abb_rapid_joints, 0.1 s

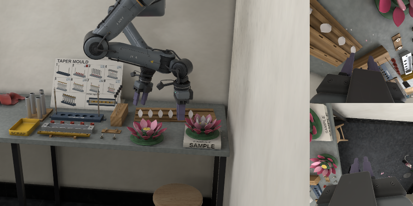R joints -49 -4 -6 129 35 -78 -34, 142 -250 242, 0 0 -100, 0 -100 0, 15. L joints -34 44 -36 104 -31 -57 20, 12 270 112, -22 5 -97, -84 -52 17, 42. Torso joints 747. Base. Camera -158 -1797 898, 11 93 -36, 99 -12 1
T_ROB_R: MoveAbsJ [-49.1,-4.0,-5.6,129.1,35.0,-78.1,-33.8], vmax, fine, tool0;
T_ROB_R: g_MoveTo 15.0;
T_ROB_L: MoveAbsJ [-34.3,44.0,-36.0,103.9,-31.2,-56.9,19.9], vmax, fine, tool0;
T_ROB_L: g_MoveTo 42.2;
Set_torso [747.2];
Set_base [0.0,0.0,0.0];

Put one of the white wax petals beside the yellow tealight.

T_ROB_R: MoveAbsJ [-49.1,-3.9,-5.6,129.1,35.1,-78.1,-33.7], vmax, fine, tool0;
T_ROB_L: MoveAbsJ [-37.4,38.5,-20.6,99.9,-46.8,-52.8,37.9], vmax, fine, tool0;
Set_base [-0.2,0.0,0.0];
